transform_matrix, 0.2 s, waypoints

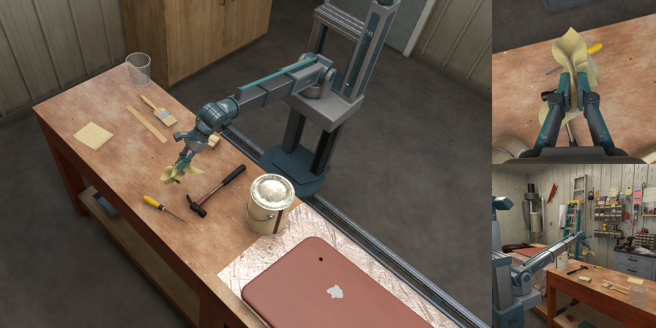R 949 38 1132, 56 -12 -82, -21 -98 0, 7. Base. Camera 1581 803 2383, -50 -37 -78, -68 72 9
matrix: 0.801 -0.210 0.560 0.949 -0.174 -0.978 -0.119 0.038 0.573 -0.002 -0.820 1.132; gripper: 0.007
base: 0.000 0.000 0.000

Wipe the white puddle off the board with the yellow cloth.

matrix: 0.812 -0.133 0.568 0.943 -0.111 -0.991 -0.074 0.100 0.573 -0.002 -0.820 1.158; gripper: 0.005
